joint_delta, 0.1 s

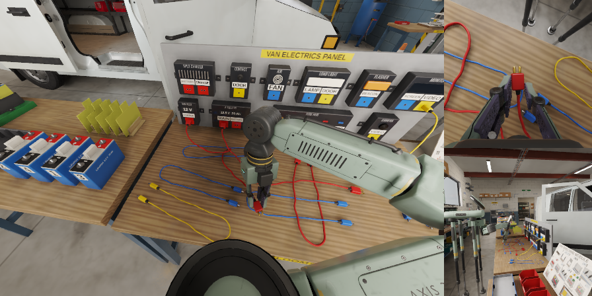R joints 78 103 -78 138 118 -99 -141, 477 -57 71, -24 -9 -97, -38 93 1, 23. Torso joints 601. Base. Head 8 46. Camera 236 12 532, 69 10 -72, 15 -99 0

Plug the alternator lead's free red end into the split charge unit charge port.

R486543528442583526639477
